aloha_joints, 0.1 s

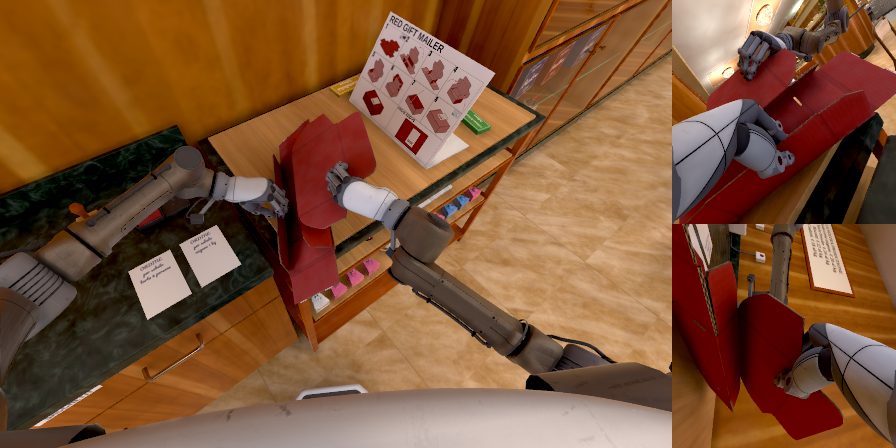R joints 6 28 -40 110 -23 -1 -7, 585 -60 204, 93 23 -28, -6 87 49, 0, tips 18 45 133, 24 62 137, 6 55 134, -11 51 128. L joints 37 38 -44 83 112 -57 -77, 601 94 64, 3 -44 -90, 6 90 -44, 0, tips 17 -42 133, 25 -55 135, 9 -54 135, -11 -53 131. Torso joints 913. Base. Head -6 56. Camera 123 -6 712, 55 -5 -83, -10 -100 0
[0.646, 0.670, -0.760, 1.448, 1.948, -0.989, -1.336, 0.00, 0.017, -0.042, 0.133, 0.025, -0.055, 0.135, 0.009, -0.054, 0.135, -0.011, -0.053, 0.131, 0.105, 0.493, -0.691, 1.920, -0.402, -0.018, -0.130, 0.00, 0.018, 0.045, 0.133, 0.024, 0.062, 0.137, 0.006, 0.055, 0.134, -0.011, 0.051, 0.128, 0.913, 0.000, 0.000, 0.000, -0.097, 0.979]

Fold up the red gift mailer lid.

[0.644, 0.662, -0.759, 1.439, 1.952, -0.990, -1.346, 0.00, 0.023, -0.082, 0.110, 0.020, -0.032, 0.122, 0.005, -0.041, 0.128, -0.011, -0.046, 0.128, 0.280, 0.575, -0.925, 1.959, -0.445, -0.325, -0.149, 0.00, 0.023, 0.085, 0.109, 0.020, 0.034, 0.124, 0.006, 0.045, 0.128, -0.011, 0.050, 0.128, 0.913, 0.000, 0.000, 0.000, -0.097, 0.979]
